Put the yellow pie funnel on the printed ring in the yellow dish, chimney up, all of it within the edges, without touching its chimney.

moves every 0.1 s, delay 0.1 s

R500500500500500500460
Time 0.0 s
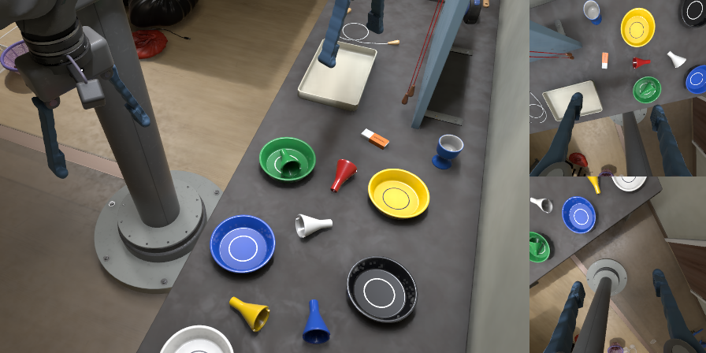C553 R443624358500600500429500429124e365572331 L542623417500600500429500429124e542575499

R510507492498499497460
R525518480495498493460
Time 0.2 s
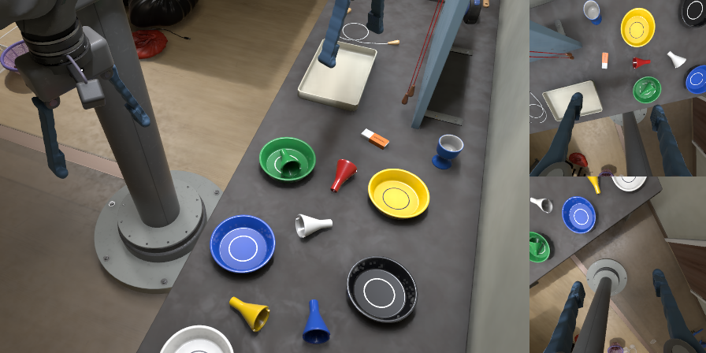C553 R443624358500600500429500429124e365572331 L542623417500600500429500429124e542575499

R540529469492497490500
R547534464491497488460
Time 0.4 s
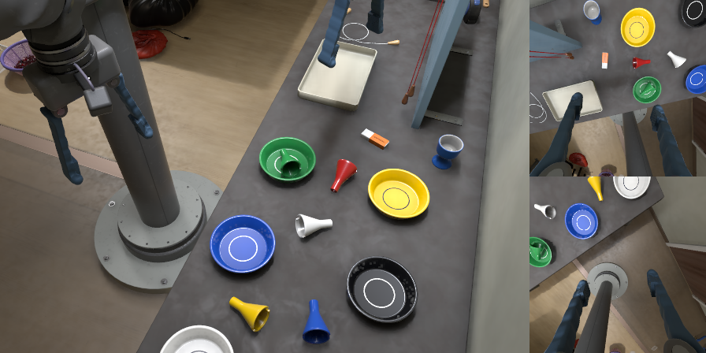C553 R448627355504600497430501428092e366573331 L542623417500600500429500429124e542575499

R549534463490497487469
R549534462489496486500
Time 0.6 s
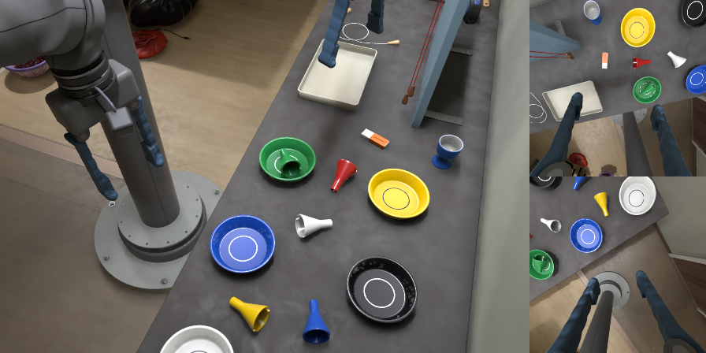C553 R454632350509599493431501427068e368576331 L542623417500600500429500429124e542575499

R549534462489496486500
R549535462489496486500
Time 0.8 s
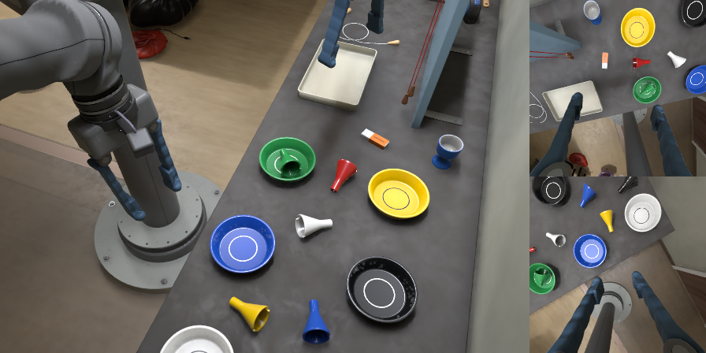C553 R462637344516598488433502426053e370580331 L542623417500600500429500429124e542575499

R549535462489497487500
R549536462488497487500
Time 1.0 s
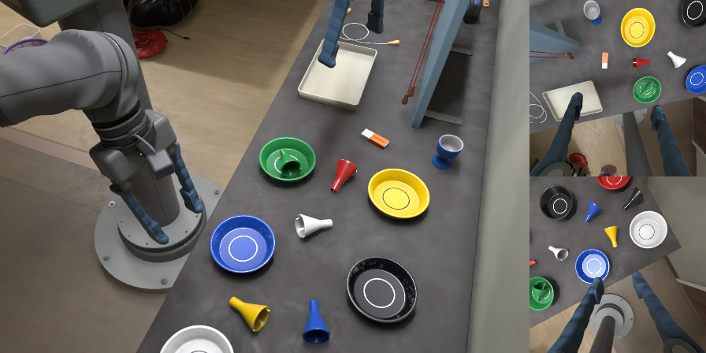C553 R472645336526595481435503424053e373583331 L542623417500600500429500429124e542575499

R548537463488497487500
R547539464488497487500e515535507
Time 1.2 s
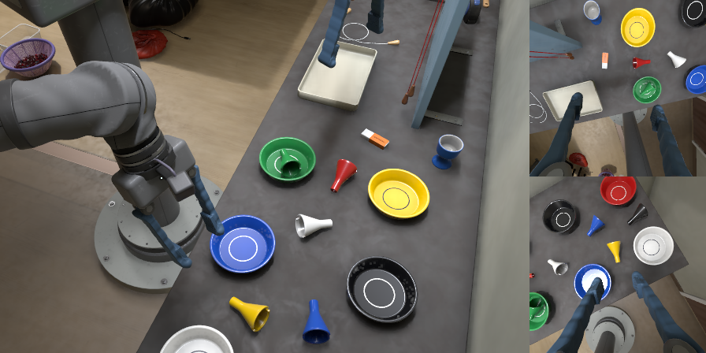C553 R481651329532592476437502423053e376588331 L542623417500600500429500429124e542575499

R543540466488496487500
R539541470488496487500
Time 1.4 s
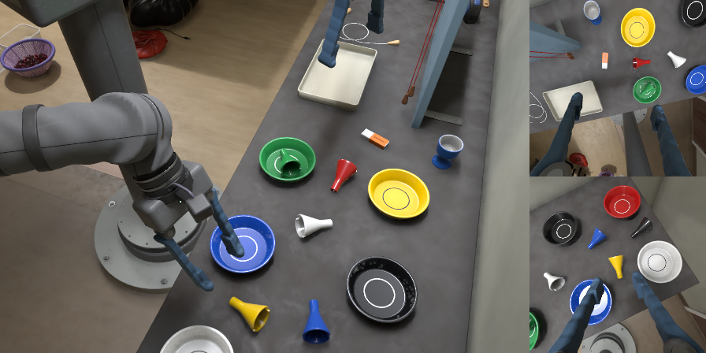C553 R488657323539587471438501421053e379593332 L542623417500600500429500429124e542575499

R529532478490497489500
R516519488
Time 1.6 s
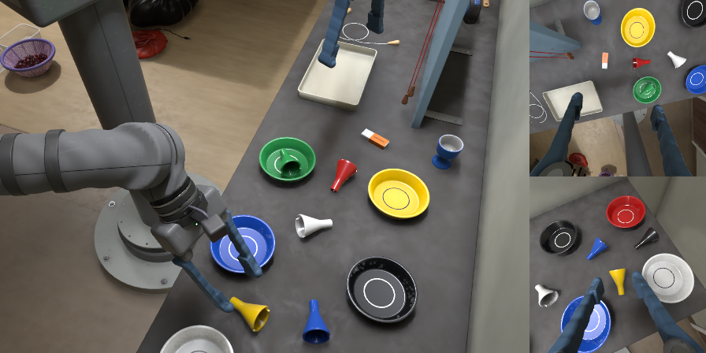C553 R495664318545582466440500420053e382599334 L542623417500600500429500429124e542575499

hold
R501501499499500498500
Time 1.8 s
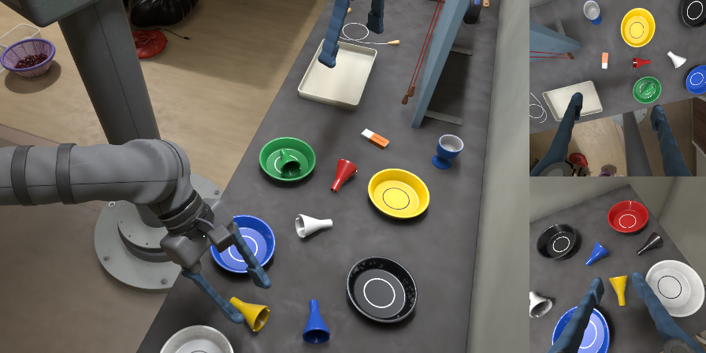C553 R497667316549580464441500419053e383603335 L542623417500600500429500429124e542575499

hold
hold
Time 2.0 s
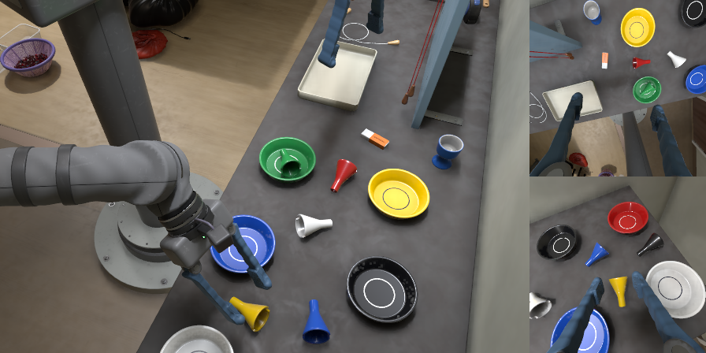C553 R497668316549579464441500419053e383603335 L542623417500600500429500429124e542575499

R503510497
R506520496
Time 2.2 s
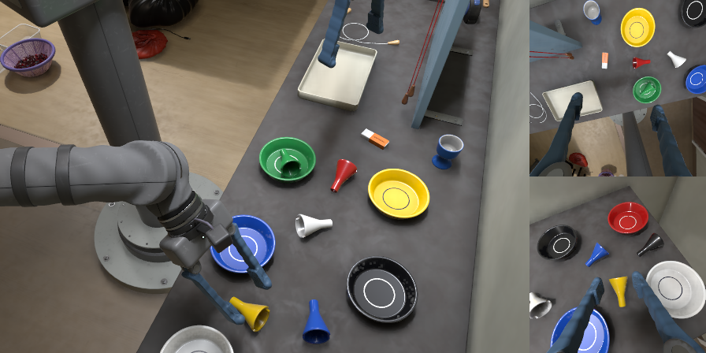C553 R498668316550579464441500419053e383603335 L542623417500600500429500429124e542575499

R508530495
R507531497
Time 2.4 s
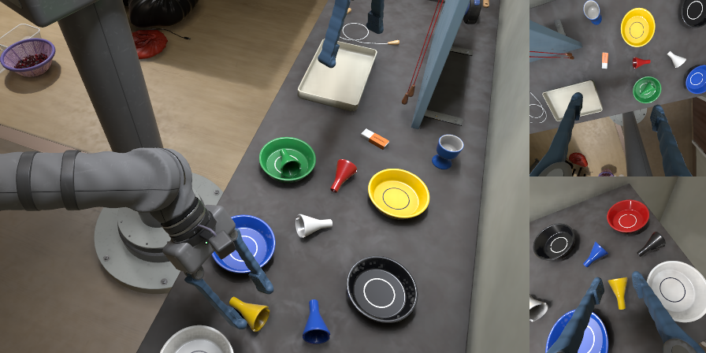C553 R499671315550579464441500419053e384604336 L542623417500600500429500429124e542575499

R504528498
R502523499
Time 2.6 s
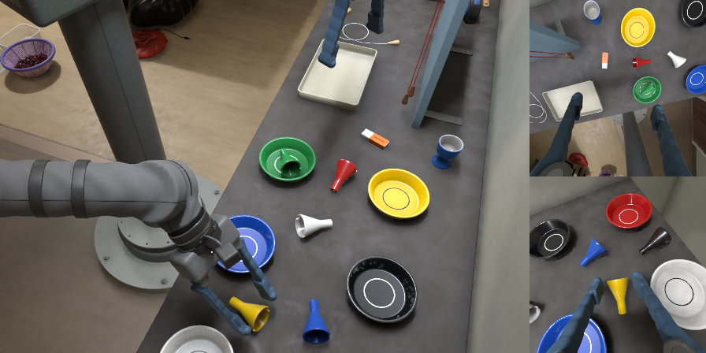C553 R500676315549579464441500419053e386607337 L542623417500600500429500429124e542575499

R500515500
hold
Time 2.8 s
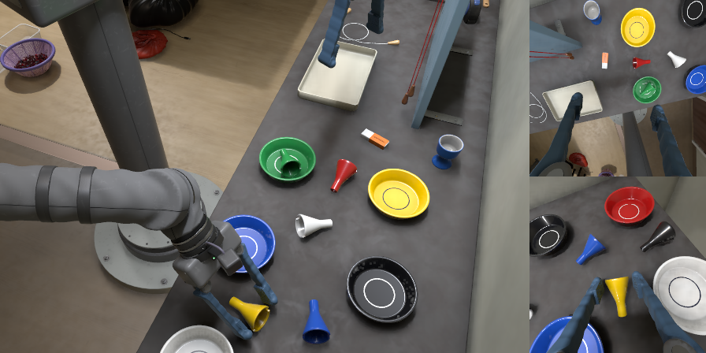C553 R500681314549579464441500419053e386609338 L542623417500600500429500429124e542575499

hold
hold
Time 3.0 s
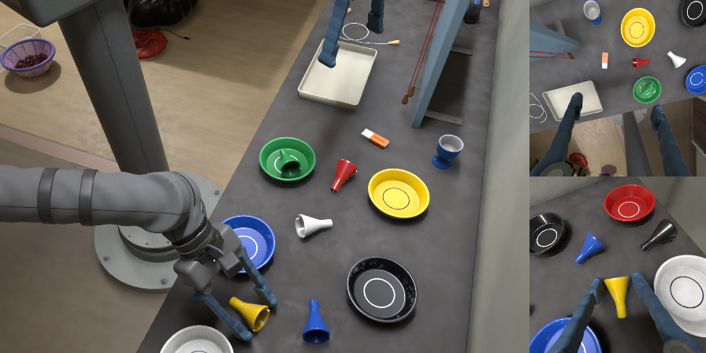C553 R500682314550579464441500419053e387610338 L542623417500600500429500429124e542575499

R500500500500501500484
hold
hold
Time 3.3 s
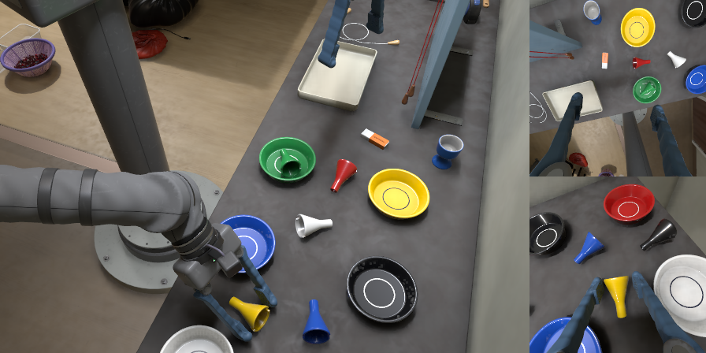C553 R500682314549579463440500420053e386610338 L542623417500600500429500429124e542575499

hold
hold
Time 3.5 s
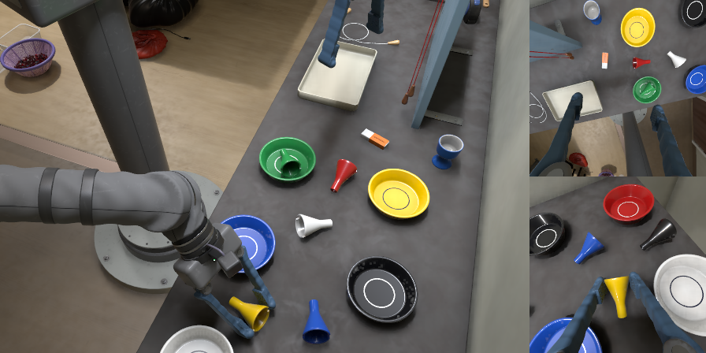C553 R500682314549579463440500420043e387610338 L542623417500600500429500429124e542575499

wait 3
R500489500
R500478500501500499500
R501468501505505496500
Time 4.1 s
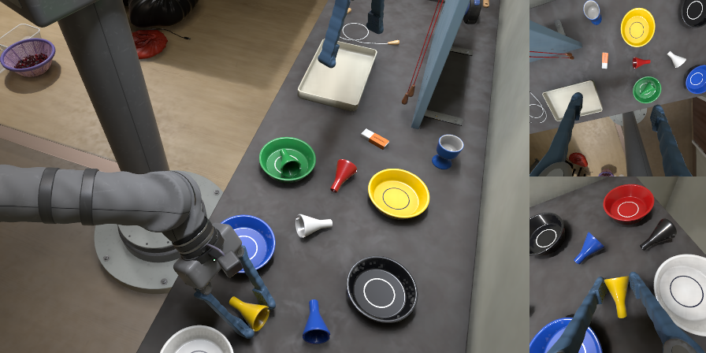C553 R500681314549579463440500420042e387610338 L542623417500600500429500429124e542575499

R502465502510509492500
R505465505514513490500
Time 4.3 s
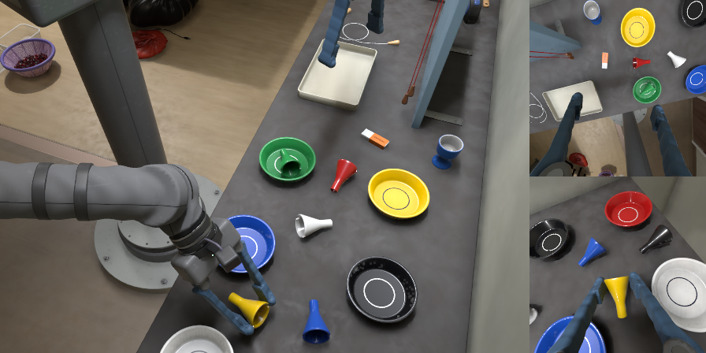C553 R500676314550579464439502421042e385608337 L542623417500600500429500429124e542575499

R508466507516514489500
R514470511517515489500
